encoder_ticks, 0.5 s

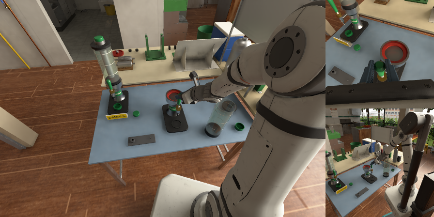R joints -13 14 131 101 31 47, 526 221 1037, 44 62 -65, 81 -58 0, 24. Torso joints 516. Base. Camera -2 170 1544, 63 17 -76, 26 -96 0
1904,2211,3540,3196,2403,2586,24,516,0,0,2048

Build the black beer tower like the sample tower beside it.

1907,2217,3540,3205,2406,2572,0,516,0,0,2048
